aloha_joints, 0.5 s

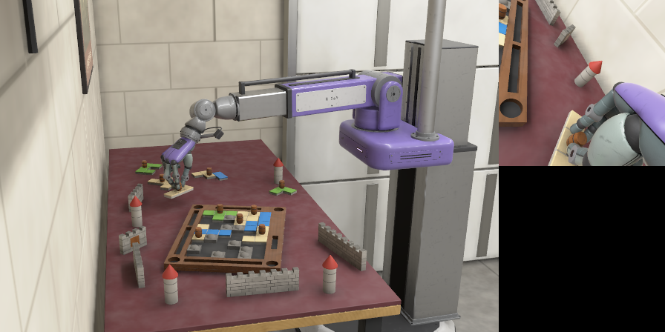R joints -9 88 141 18 -54 -31, 752 173 70, 2 0 -100, 83 56 2, 9, tips 16 36 122, 23 61 123, 6 60 123, -9 30 71, -16 31 60. Torso joints 608. Base. Camera 928 1827 672, -22 -92 -32, -97 23 -1
[-0.158, 1.543, 0.141, 0.314, -0.947, -0.549, 0.10, 0.016, 0.036, 0.122, 0.023, 0.061, 0.123, 0.006, 0.060, 0.123, -0.009, 0.030, 0.071, -0.016, 0.031, 0.060, 0.608, 0.000, 0.000, 0.000]

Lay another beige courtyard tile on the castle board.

[-0.338, 1.582, 0.127, 0.285, -0.937, -0.506, 0.00, 0.017, 0.056, 0.114, 0.022, 0.052, 0.120, 0.006, 0.049, 0.118, -0.009, 0.029, 0.064, -0.016, 0.031, 0.057, 0.608, 0.000, 0.000, 0.000]
